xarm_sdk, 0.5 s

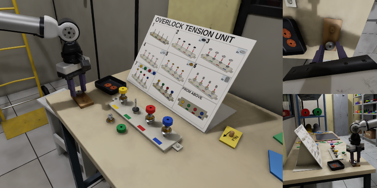R 687 287 31, 0 -1 -100, -95 -32 1, 39. Camera 478 -342 417, 54 65 -54, 78 -62 3
arm.set_servo_cartesian([687.2, 287.3, 31.0, 179.7, -0.5, -71.2])
arm.set_gripper_position(298)

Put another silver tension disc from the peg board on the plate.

arm.set_servo_cartesian([687.2, 286.7, 45.1, 179.7, -0.5, -71.2])
arm.set_gripper_position(190)
